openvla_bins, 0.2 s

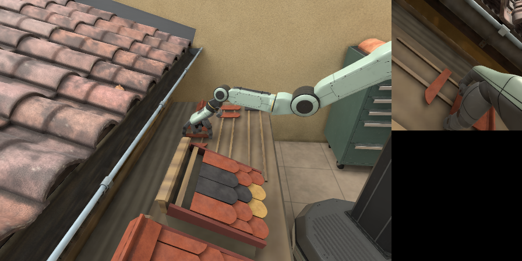R 24 30 1103, 11 83 55, -98 0 19, 73, tips 19 5 149, 27 50 76, 6 145 147, -13 45 71. Base. Camera 1468, -10 -83 -55

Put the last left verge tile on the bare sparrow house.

128 125 126 128 128 128 130 128 128 128 128 128 128 128 128 128 128 128 128 128 128 128
